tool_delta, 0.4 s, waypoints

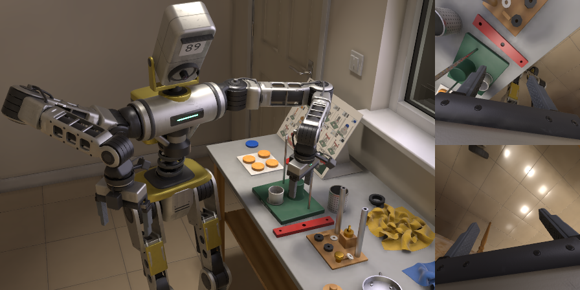R -230 753 964, 0 100 0, 94 0 -35, 110. L 262 888 1325, -2 99 14, -67 9 -74, 76. Base. Camera 1074, 0 48 88, 100 1 0

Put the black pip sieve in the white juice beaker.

R500500500 L547425455505496429500 B500500500
